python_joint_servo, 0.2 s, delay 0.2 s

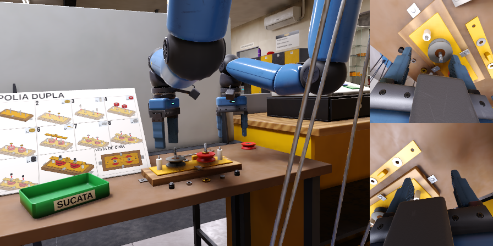R joints 14 3 103 0 -106 33, 441 -307 96, 0 0 -100, -73 -68 0, 70. L joints -33 23 77 0 -100 53, 495 -57 105, 0 0 -100, 33 -94 0, 70. Torso joints 764. Base. Camera -65 460 245, 68 -72 -12, -73 -68 -5
right.servo_j([0.250, 0.057, 1.791, 0.002, -1.853, 0.576])
right.gripper.move(0.070)
left.servo_j([-0.582, 0.409, 1.338, -0.002, -1.749, 0.919])
left.gripper.move(0.070)
torso.move(0.764)
base.move(0.000, 0.000, 0.000)

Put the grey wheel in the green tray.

right.servo_j([0.458, 0.211, 1.532, 0.002, -1.742, 0.532])
left.servo_j([-0.625, 0.443, 1.278, 0.000, -1.724, 1.000])
